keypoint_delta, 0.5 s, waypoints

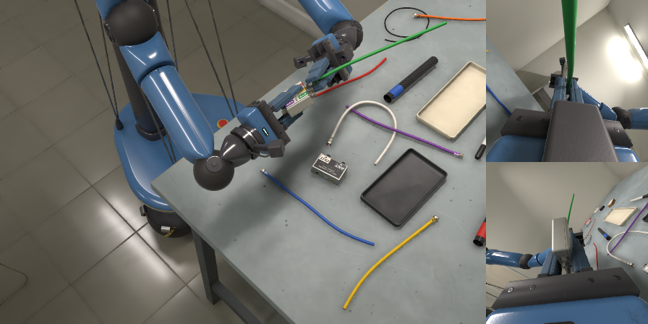R 101 708 632, 73 -12 67, 54 71 -45, 24. L 137 706 671, -42 -25 -87, -53 -71 46, 11. Base. Camera 932, -1 83 56, 100 1 0

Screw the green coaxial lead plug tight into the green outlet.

R500500500512516490487483511 L496493503513520486502507498 B500500500
